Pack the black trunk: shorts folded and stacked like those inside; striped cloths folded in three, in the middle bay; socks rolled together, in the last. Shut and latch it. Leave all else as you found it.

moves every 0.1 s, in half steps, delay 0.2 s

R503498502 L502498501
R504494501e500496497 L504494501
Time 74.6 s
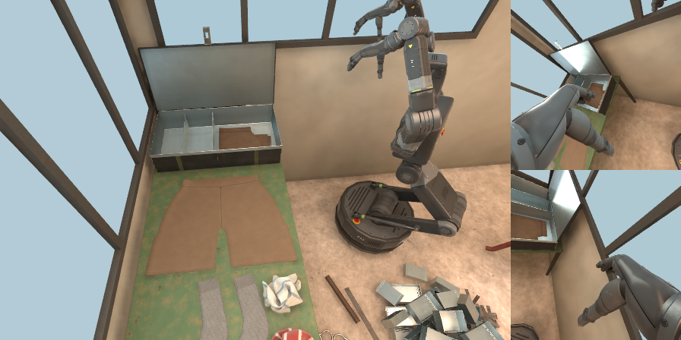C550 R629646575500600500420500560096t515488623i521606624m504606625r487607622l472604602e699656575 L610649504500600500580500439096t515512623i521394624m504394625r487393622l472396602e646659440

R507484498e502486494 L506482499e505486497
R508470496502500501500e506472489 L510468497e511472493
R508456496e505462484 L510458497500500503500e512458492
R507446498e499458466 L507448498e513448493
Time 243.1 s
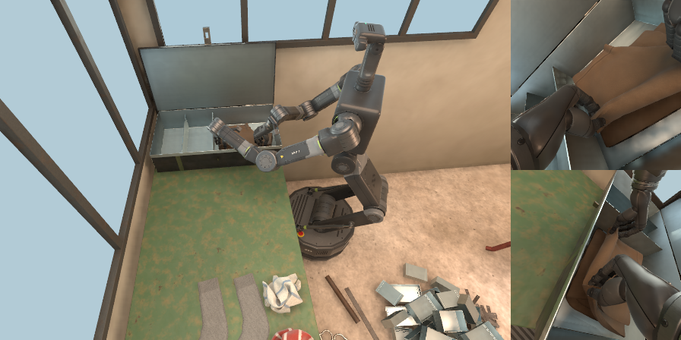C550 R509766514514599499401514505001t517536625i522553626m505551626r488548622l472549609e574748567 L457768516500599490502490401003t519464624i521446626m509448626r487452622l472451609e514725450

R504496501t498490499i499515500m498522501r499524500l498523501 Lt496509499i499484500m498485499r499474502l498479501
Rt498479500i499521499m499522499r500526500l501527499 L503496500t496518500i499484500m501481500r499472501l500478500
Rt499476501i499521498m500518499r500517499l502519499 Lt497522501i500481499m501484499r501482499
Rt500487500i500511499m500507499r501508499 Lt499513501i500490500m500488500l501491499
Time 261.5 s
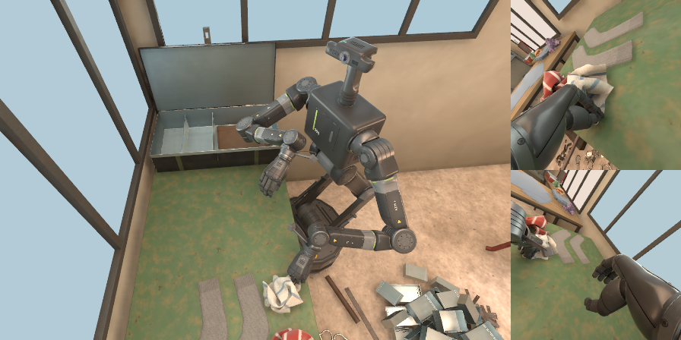C550 R517728412481595475444469423044t515517624i521576625m504577625r488577621l472579610e490721497 L537783347497600496559505580000t513453624i522451625m503455625r488453622l472451609e632740367

L492502529501496498500
L493502528500496500500
L493502528500496500500e489510507
L495500529501496498500
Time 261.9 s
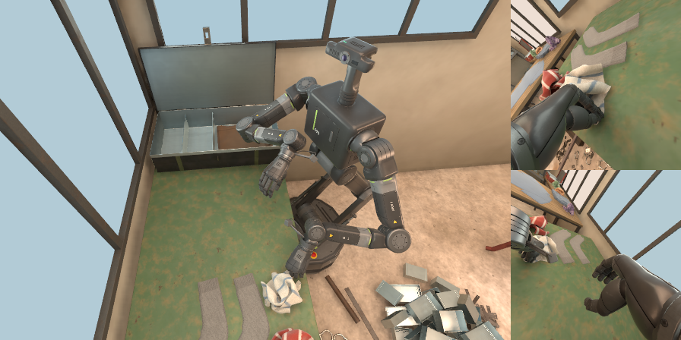C550 R517728412481595475444469423044t515517624i521576625m504577625r488577621l472579610e490721497 L535783352498600497557504582000t513452624i522451625m503455625r488453622l472451609e629743369

L494500531501496498500
L492500529503494500500
L493500528
L494500526500496500500
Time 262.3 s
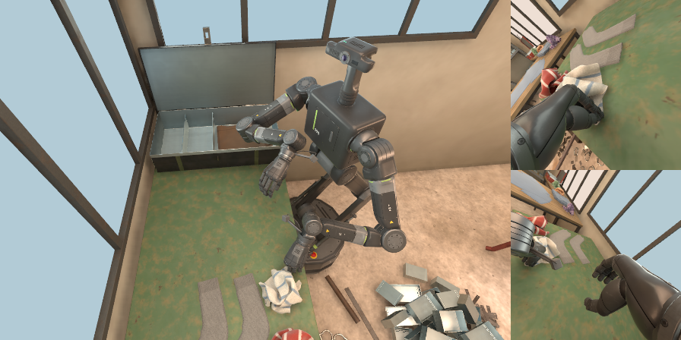C550 R517728412481595475444469423044t515517624i521576625m504577625r488577621l472579610e490721497 L534783358498600497555503584000t513452624i522451625m503455625r488453622l472451609e627745371

L495500522
L495500516500498500500
L497500510501498498500
hold
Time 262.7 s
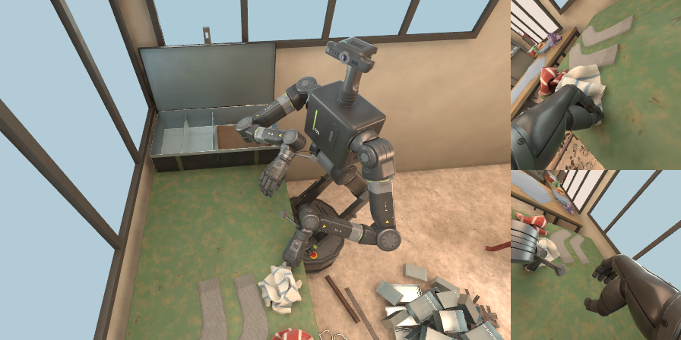C550 R517728412481595475444469423044t515517624i521576625m504577625r488577621l472579610e490721497 L533783362498600497552503585000t513452624i522451625m503455625r488453622l472451609e624748373

hold
hold
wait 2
R497496508500502500500 L500498503t506468481i496521489m502507495r500499500l500499500
R493494515500506500500 L500494503499500502500t504487493i498506497m500496499r499491501l498490502
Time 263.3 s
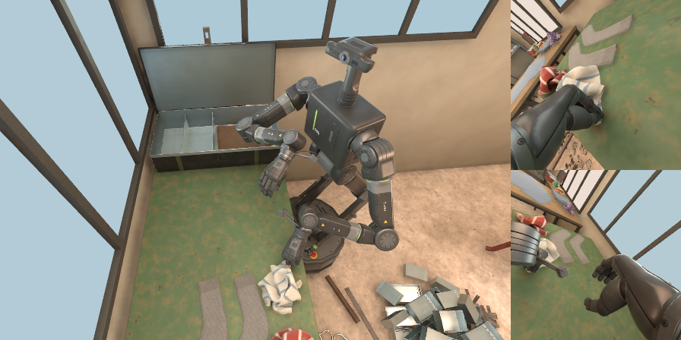C550 R517728412481595475444469423044t515517624i521576625m504577625r488577621l472579610e490721497 L533783363499600498551502586000t513452624i522451625m503455625r488453622l472451609e623749374

R487492526500510500500 L499488502t502514500i500487500m499479502r499480502l498478501
R484490530500514500500 L500484500t502530502i499476500m501473502r499476501l500477500
R481490531500516500500e486482512 L498482499497500500500t502525502i500481500m500480501r501485499
R479490529500514500500e479466514 L498482499t500519500i499486499m502488499r501492498l501491499
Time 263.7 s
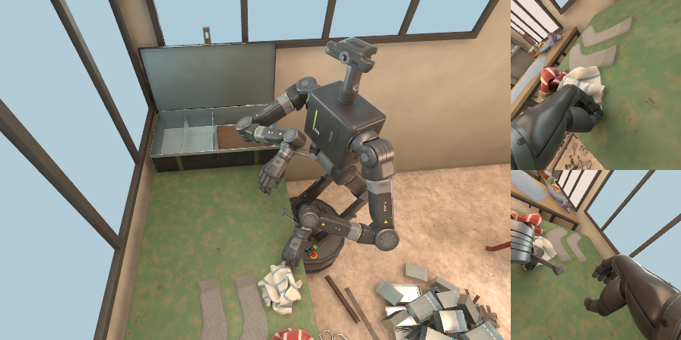C550 R515727415480595476441469426044t515517624i521576625m504577625r488577621l472579610e490721498 L533781364498600498551503586000t515457623i522443626m502442625r487439623l470435611e623749374

R476490530500514500500e476460517 L498482499i499495499r501494499l501495499
R476490530501514498500e479460517 L500484500499500502500t499505500m501496500
R478488528500510500500e482470519 L500484500
R476488527499506502500e487484526 L501486498496500502500l500499500
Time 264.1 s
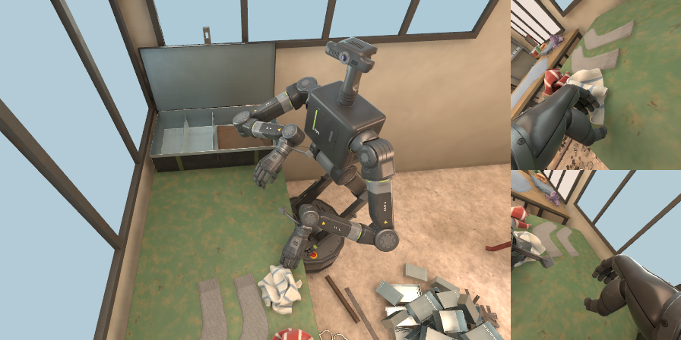C550 R511726421478595478433469433044t515517624i521576625m504577625r488577621l472579610e487716501 L532778363498600496551504586042t515481624i521424625m504425625r488425622l472422609e622748373

R473490524499500502500 L498486499496500502500
R470490525499494502500 L498486499496500502500
R467492525499492502500 L498488499496500502500
R467490525498492503500 L498488499495500503500
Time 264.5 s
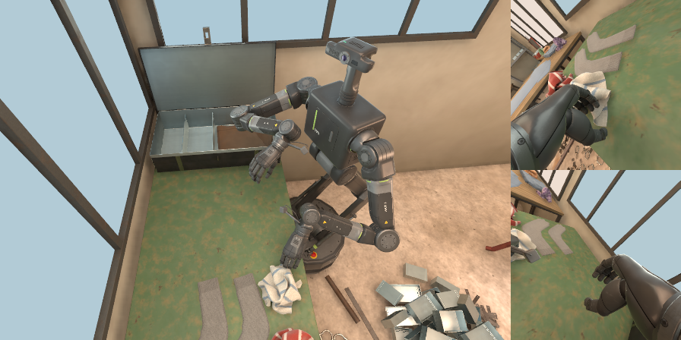C550 R506723426477595478431468435044t515517624i521576625m504577625r488577621l472579610e483712506 L532776362496600494551507586044t515483625i521424625m504424625r488424622l473421609e623748372

R472492519498494503500 L498490499
R480494512499496502500 L498494499
R489496507 L498496499497500500500
hold
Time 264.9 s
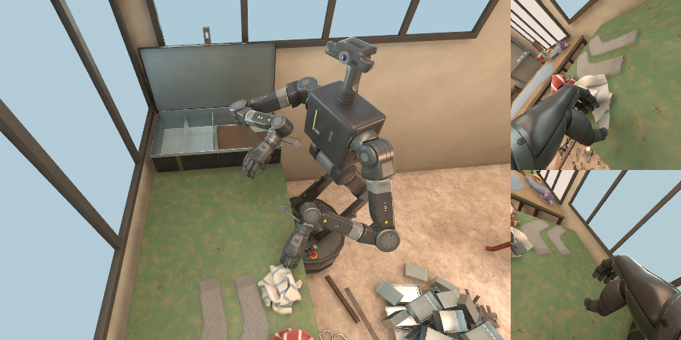C550 R500722430476594476435466432044t515517624i521576625m504577625r488577621l472579610e482712517 L532774362495600492551510585044t515483625i521424625m504424625r488424622l473421609e623748372

L499498502500500500500
hold
hold
hold
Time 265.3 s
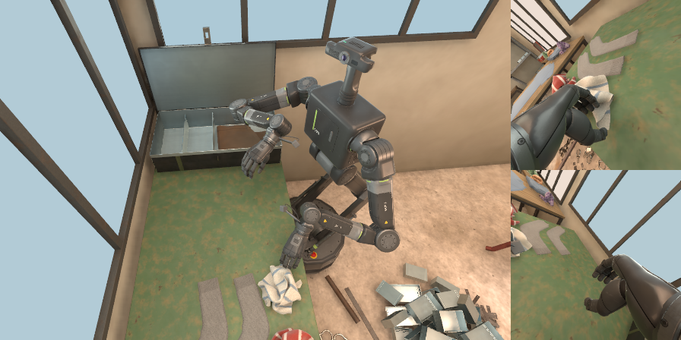C550 R499722430476594475436466432044t515517624i521576625m504577625r488577621l472579610e481711519 L532774361495599491551510585044t515483625i521424625m504424625r488424622l473421609e623748372

hold
R499500502
L502500501
R499500502
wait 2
L500500497500498500500
L498504493501498498500
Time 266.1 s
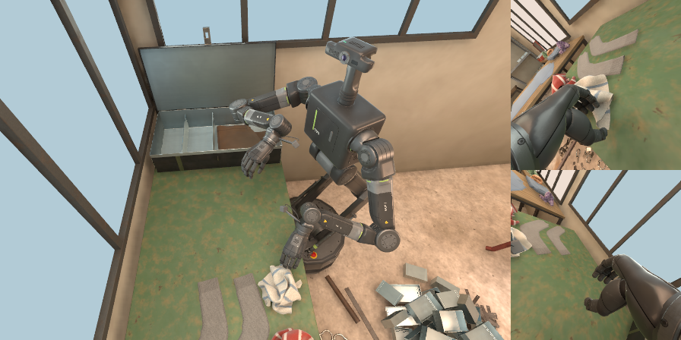C550 R499722430476594475436466432044t515517624i521576625m504577625r488577621l472579610e481712519 L532774361495599491551510585044t515483625i521424625m504424625r488424622l473421609e623748372

L499508489504496498500
L497512488505494497500
L499516489505494497500
L499516492505494497500
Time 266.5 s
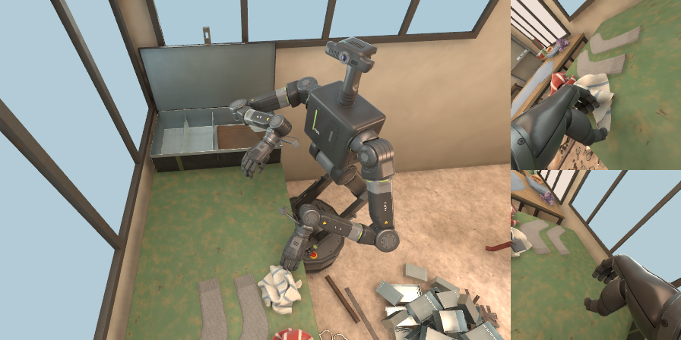C550 R499722430476594475436466432044t515517624i521576625m504577625r488577621l472579610e481712519 L532775359496600493549508587044t515483625i521424625m504424625r488424622l473421609e622748372

L501516493505494497500
L498516496504496498500
L498518499
L500518500
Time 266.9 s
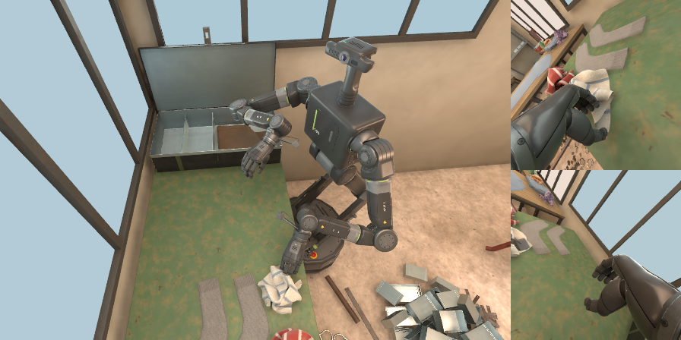C550 R499722430476594475436466432044t515517624i521576625m504577625r488577621l472579610e481712519 L532779358499600497546503589044t515483625i521424625m504424625r488424622l473421609e621748373

L500514503
L500510503
L500506503
hold
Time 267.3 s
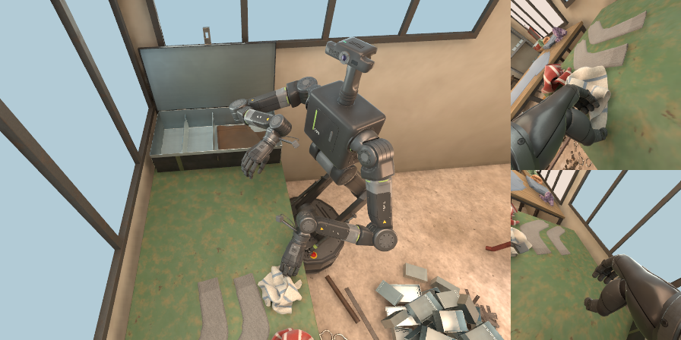C550 R499722430476594475436466432044t515517624i521576625m504577625r488577621l472579610e481712519 L531782357498600497546503589044t514483624i521424625m504424625r488424622l473421609e621749374

Lt501500500
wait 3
L500506500t501495500i500504500m500505500r500505500l500505500
L498506499
L498506496i500504500m500505500r500505500l500505500
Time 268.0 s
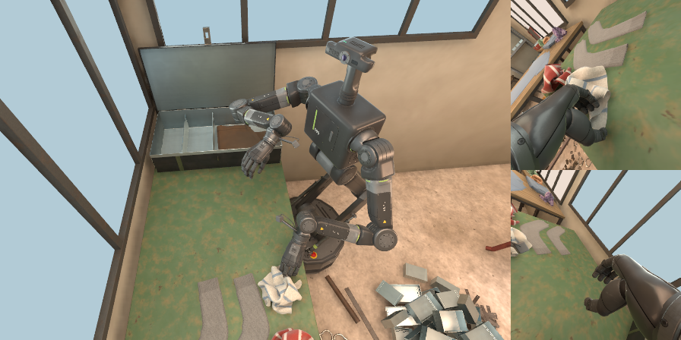C550 R499722430476594475436466432044t515517624i521576625m504577625r488577621l472579610e481712519 L531783357498600497546503589044t515483624i521424625m504424625r488424622l473421609e621749374

R498500499500498500500 L497506495i500504500m500505500r500505500l500505500
L498506493t500494500i500504500m500505500r500505500l500505500
L498506493t500498500i500504500m500505500r500505500l500505500
L498506493497498500500t500499500i500504500m500505500r500505500l500505500e501496496
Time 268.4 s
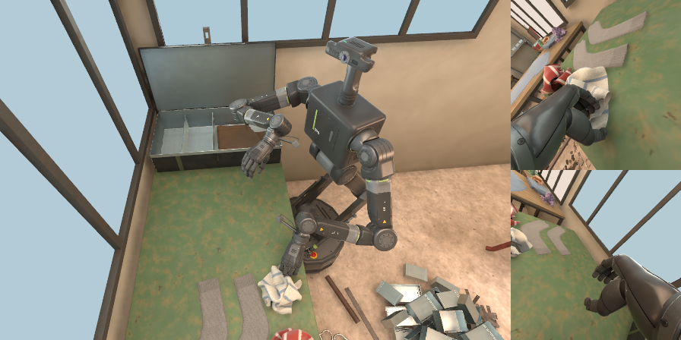C550 R499722430476594475436466431044t515517624i521576625m504577625r488577621l472579610e481712519 L531782357498600498546503589038t515482625i521429625m504430625r488431622l473429609e621749373

L497506495i500504500m500505500r500505500l500505500
L497506495497500500500i500504500m500505500r500505500l500505500
L498506493i500504500m500505500r500505500l500505500
L498506493496500502500i500504500m500505500r500505500l500505500
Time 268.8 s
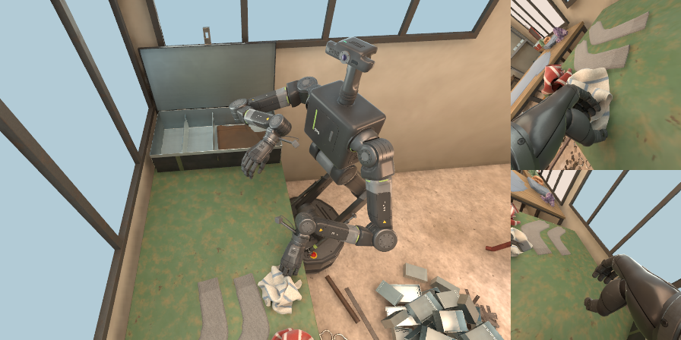C550 R499722430476594475436466431044t515517624i521576625m504577625r488577621l472579610e481712519 L530782356498600497545504589035t514485625i521434625m504436625r488438622l473435609e621748373

L498506493i500504500m500505500r500505500l500505500
L499506494494500501500i500504500m500505500r500505500l500505500
L498508493494500501500i500504500m500505500r500505500l500505500
L498508493493500502500i500504500m500506499r500505500l500505500
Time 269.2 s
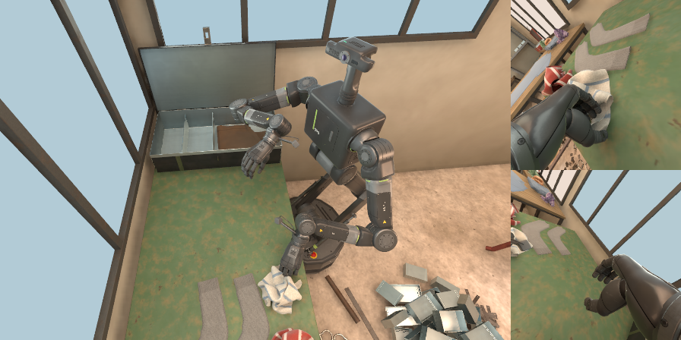C550 R499722430476594475436466431044t515517624i521576625m504577625r488577621l472579610e481712519 L530782354497600496545505589031t514487625i521440625m504442626r488444622l473442609e621748372

L498508493i500505500m500506499r500505500l500505500
Li500505500m500505500r500505500l500505500
Li500505500m500504500l500504500
Li500505499m500504500
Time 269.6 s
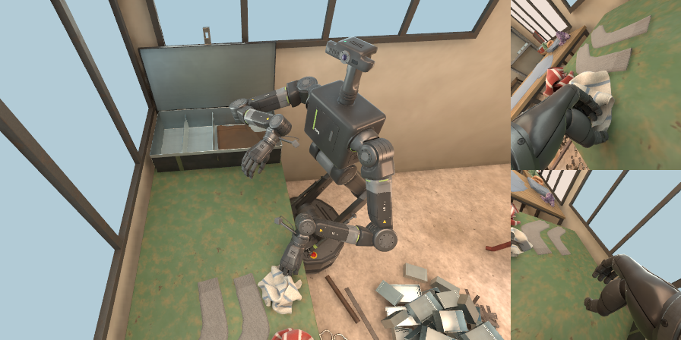C550 R499722430476594475436466431044t515517624i521576625m504577625r488577621l472579610e481712519 L529782354496600494545507589027t514489625i521445625m504449625r488450622l472448609e621748372

Li500505499
Li500504499m500501500
hold
Lt502473496i500505498m500504498
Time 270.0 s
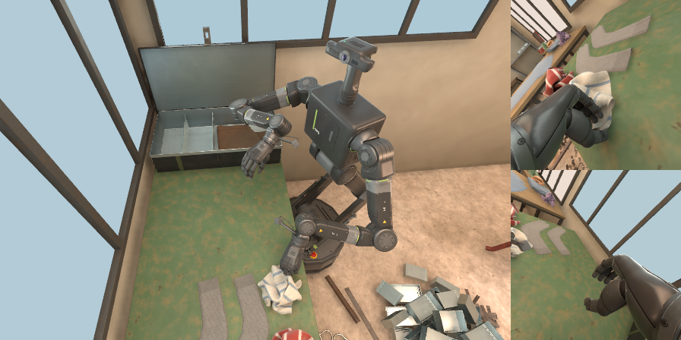C550 R499722430476594475436466431044t515517624i521576625m504577625r488577621l472579610e481712519 L529782353496600494545507589021t514488625i521451625m504454625r488453622l473451609e621748372

Lt504459490i499511495m501508496
Lt505452482i498517491m501510494
L500504500497500500500t504464484i497516491
R499498502 Li497517491
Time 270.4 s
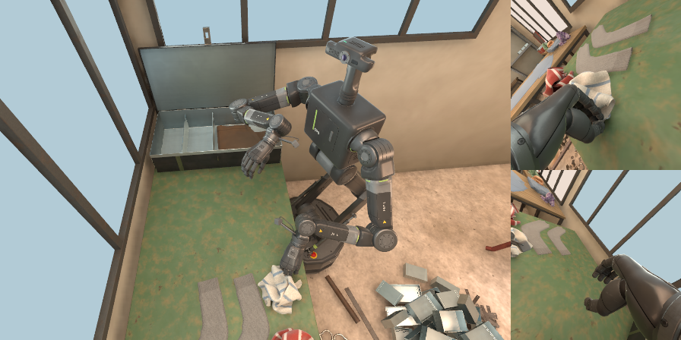C550 R499722430476594475436466431044t515517624i521576625m504577625r488577621l472579610e481712519 L529783353496600493545508589000t516470623i521455623m505456624r488453622l473451609e621748372

Lt504465484i497518490
Lt504464484i497519490
L499496502499502502500
L496486505497504500500t504464483
L495470506497506500500t504464483
